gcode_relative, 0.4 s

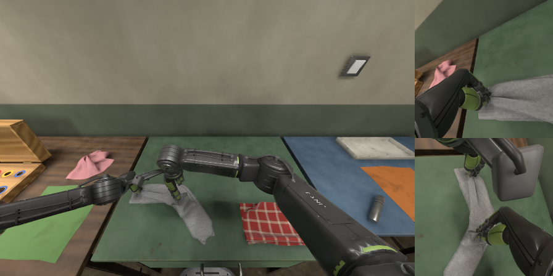R 369 121 882, -37 -28 -89, 73 51 -46, 0, tips 15 40 126, 26 50 126, 7 52 125, -10 43 56, -22 42 51. L 415 302 849, 4 -7 -100, -92 -40 -1, 0, tips 14 -37 125, 23 -47 125, 5 -49 125, -10 -43 56, -22 -42 51. Base. Head 0 41. Camera 107 3 1413, 75 0 -66, 0 -100 0

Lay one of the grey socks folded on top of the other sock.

T1 G91 G1 X12.6 Y13.7 Z-20.6 A-2.7 B2.2 C0.1 S0.0
T2 G91 G1 X0.0 Y0.0 Z0.0 A0.0 B0.0 C0.0 S0.4
